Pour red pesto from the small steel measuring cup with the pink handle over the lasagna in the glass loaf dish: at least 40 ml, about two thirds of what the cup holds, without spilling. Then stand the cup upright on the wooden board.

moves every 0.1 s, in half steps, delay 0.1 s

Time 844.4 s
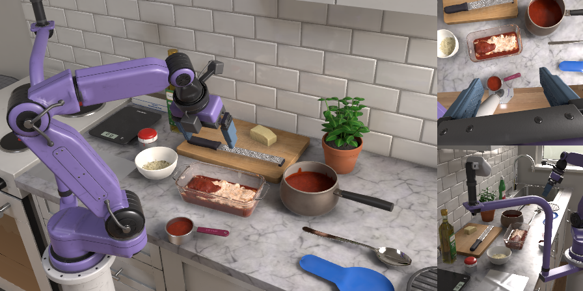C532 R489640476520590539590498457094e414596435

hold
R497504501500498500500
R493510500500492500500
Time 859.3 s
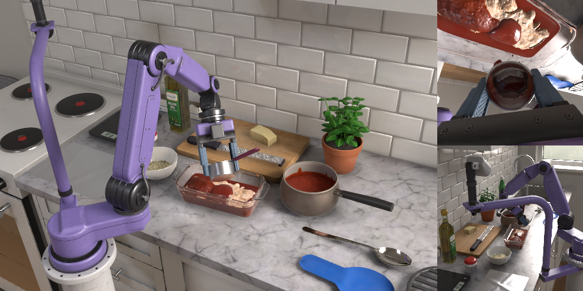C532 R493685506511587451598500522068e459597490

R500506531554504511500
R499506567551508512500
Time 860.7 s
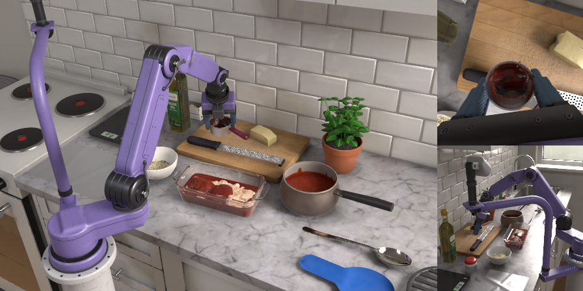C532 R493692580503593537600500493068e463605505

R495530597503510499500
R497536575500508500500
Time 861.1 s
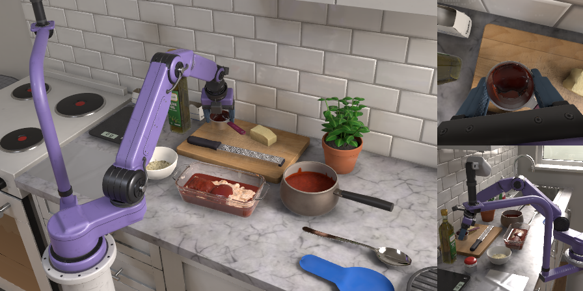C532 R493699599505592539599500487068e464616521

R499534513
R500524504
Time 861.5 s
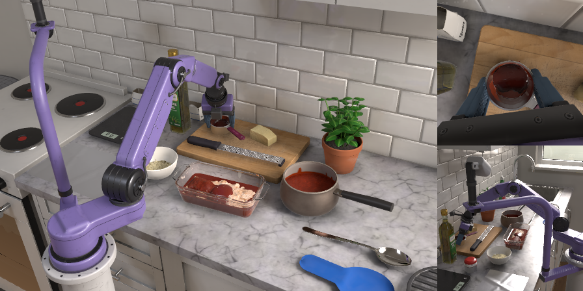C532 R493705602505592539599500486068e464621525

hold
hold
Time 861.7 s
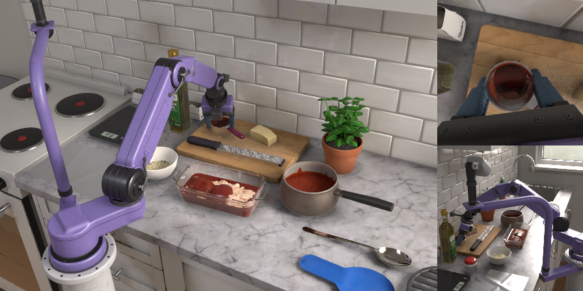C532 R493706602506592539599500486068e464622526

hold
hold
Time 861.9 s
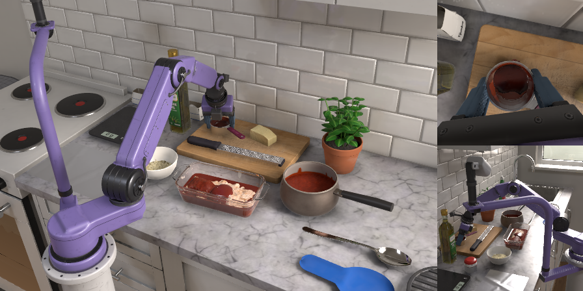C532 R493706602506592539599500486068e464622526

R498502499500500500518
hold
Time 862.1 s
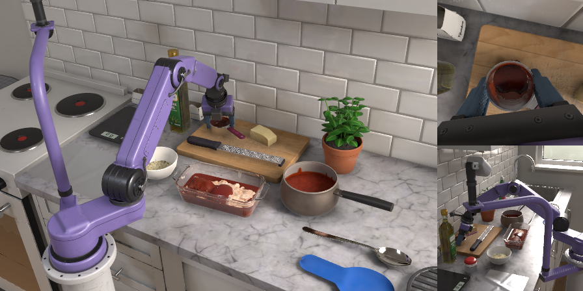C532 R493706602506592539599500486068e464622526

hold
hold
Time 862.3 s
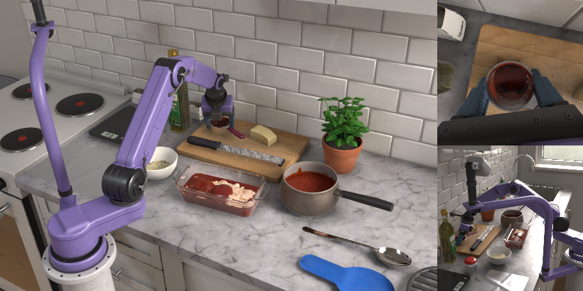C532 R493706602506592539599500486070e464622526

hold
R501492498
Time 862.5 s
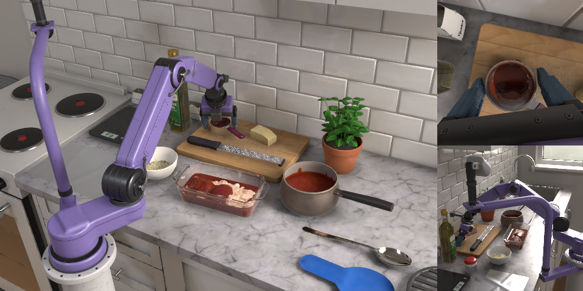C532 R492706602506592539599500486086e464622526

R500480493500500500508
R499460483
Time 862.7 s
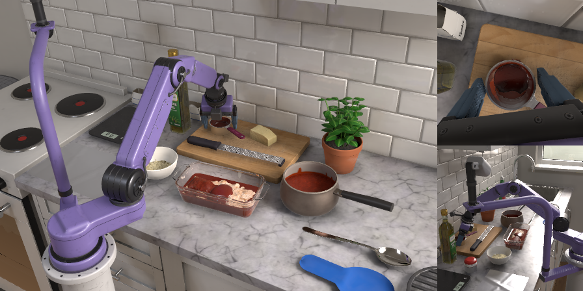C532 R492705601506592539599500486094e464621525

R495442474
R490432462
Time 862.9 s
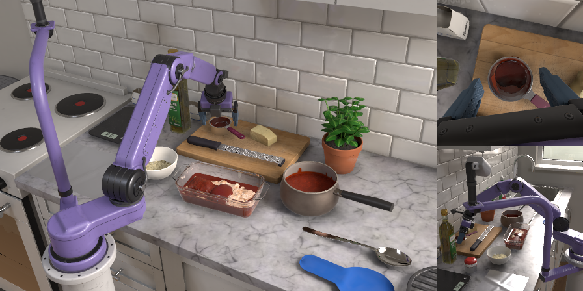C532 R492700599506592539599500486094e463618523

R483432450
R480440444
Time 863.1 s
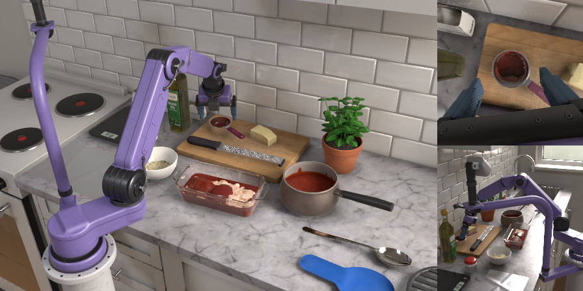C532 R491692594506592539599500486094e462613518

R475452443
R479466453
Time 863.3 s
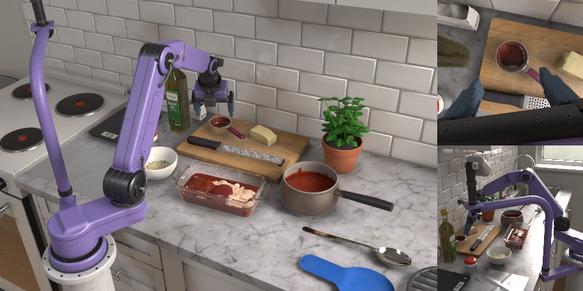C532 R488686588506592539599500486094e460607512

R486480468
R491492483
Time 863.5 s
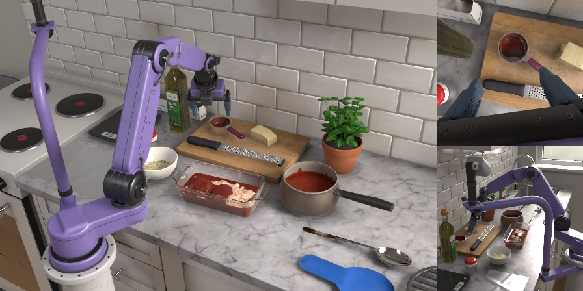C532 R486682583506592539599500486094e457602506

hold
hold
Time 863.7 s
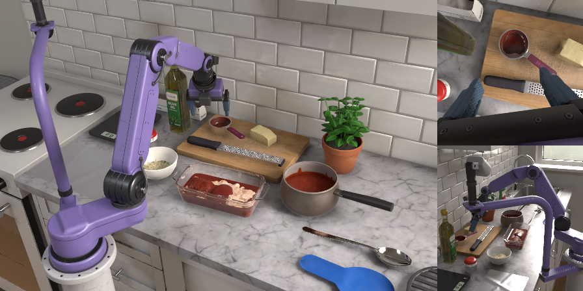C532 R485682582506592539599500486094e457601504

hold
hold
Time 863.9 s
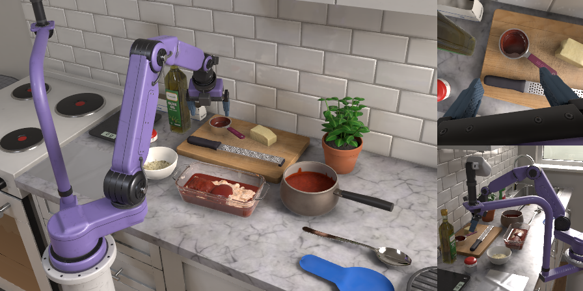C532 R485682582506592539599500486094e457601504

hold
hold
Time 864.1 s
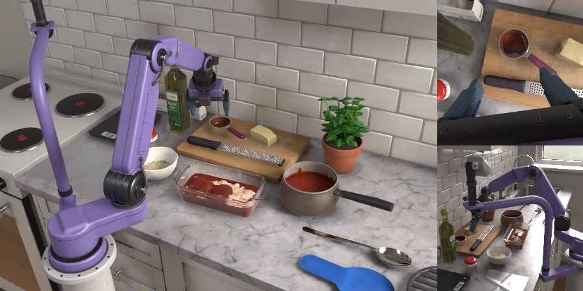C532 R485682582506592539599500486094e457601504

hold
hold
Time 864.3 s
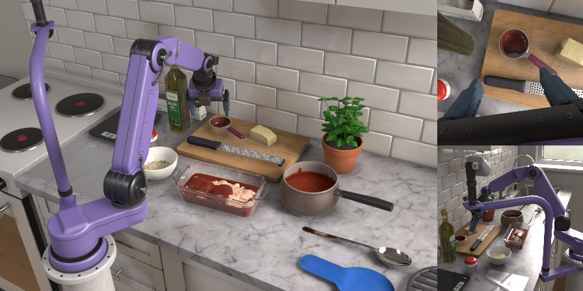C532 R485682582506592539599500486094e457601504

hold
hold
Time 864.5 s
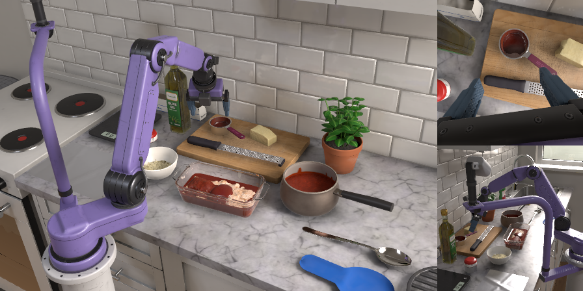C532 R486682582506592539599500486094e457601504

hold
hold
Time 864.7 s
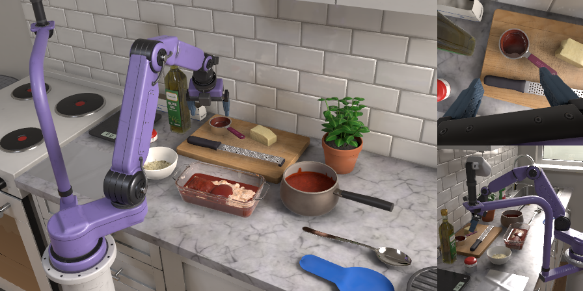C532 R486682582506592539599500486094e457601504

hold
hold
